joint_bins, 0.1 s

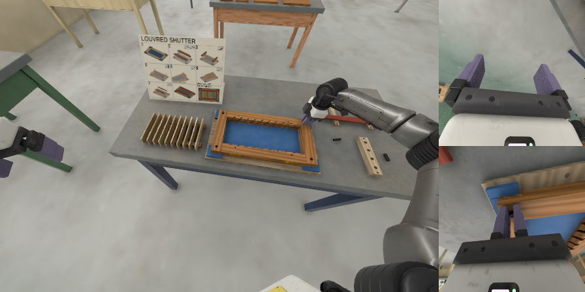R joints 76 73 -87 81 -92 80 127, 496 -573 49, 0 0 -100, -87 49 0, 11. L joints 117 56 -103 102 107 -97 45, 501 323 290, 0 0 -100, 0 -100 0, 94. Torso joints 308. Base. Head -21 60. Camera 222 -24 589, 47 -18 -87, -36 -93 0

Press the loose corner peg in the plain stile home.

128 128 128 128 128 128 128 70 128 128 128 128 128 128 128 255 128 128 128 128 128 128
